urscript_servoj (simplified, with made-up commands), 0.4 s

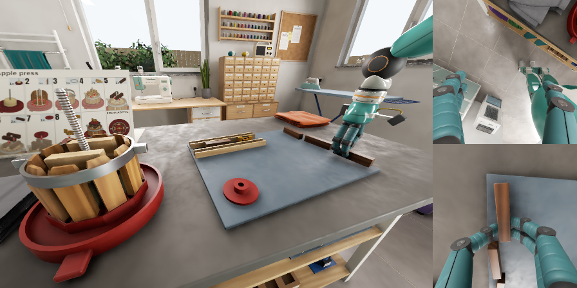R joints 87 121 -123 102 105 -48 -88, 201 -627 857, 1 -1 -100, 25 97 0, 15, tips 0 -17 145, 12 15 147, -12 15 146. L joints 98 112 -58 120 -58 108 -52, 276 391 1180, 0 0 -100, 0 -100 0, 126, tips 0 75 145, 12 -74 147, -12 -74 147. Torso joints 483. Base. Head -42 26. Camera 176 -62 1071, 67 -61 -44, -67 -74 0
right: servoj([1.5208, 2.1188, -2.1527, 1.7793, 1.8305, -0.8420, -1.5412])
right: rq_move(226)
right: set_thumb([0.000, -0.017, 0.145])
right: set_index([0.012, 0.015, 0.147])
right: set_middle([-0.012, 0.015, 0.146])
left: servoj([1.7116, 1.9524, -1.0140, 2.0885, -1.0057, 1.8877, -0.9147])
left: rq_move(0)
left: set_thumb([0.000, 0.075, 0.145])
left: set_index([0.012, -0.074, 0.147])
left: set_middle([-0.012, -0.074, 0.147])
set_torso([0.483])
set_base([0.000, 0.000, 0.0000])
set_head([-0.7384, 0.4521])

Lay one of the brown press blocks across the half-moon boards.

right: servoj([1.5989, 2.2696, -1.9286, 1.8425, 1.8062, -1.1643, -1.5143])
right: rq_move(254)
right: set_thumb([0.000, -0.001, 0.138])
right: set_index([0.012, 0.001, 0.142])
right: set_middle([-0.012, 0.002, 0.141])
left: servoj([1.7116, 1.9521, -1.0141, 2.0877, -1.0060, 1.8878, -0.9151])
set_base([0.000, 0.000, -0.0002])
set_head([-0.7367, 0.4523])
